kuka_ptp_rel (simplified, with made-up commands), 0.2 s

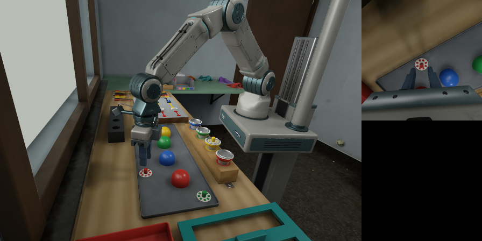R joints -33 47 1 86 -1 47 49, 550 320 62, 0 -1 -100, -27 -96 1, 29. Torso joints 497. Camera 525 828 408, -13 -91 -39, -99 11 8

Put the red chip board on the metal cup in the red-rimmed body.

PTP_REL {A1 -0.12, A2 1.69, A3 -0.05, A4 -0.04, A5 0.01, A6 -1.62, A7 0.09}
